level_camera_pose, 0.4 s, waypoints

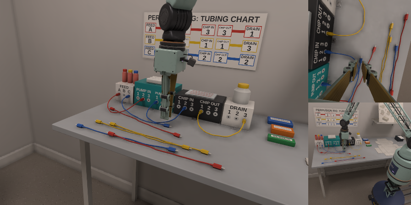R 63 283 728, -1 100 2, -43 1 -90, 19. Base. Camera 343, 2 32 95, 100 -6 0
R516571432499600502457501410019 B500500500

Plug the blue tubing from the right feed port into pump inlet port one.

R518572430500600500457500410019
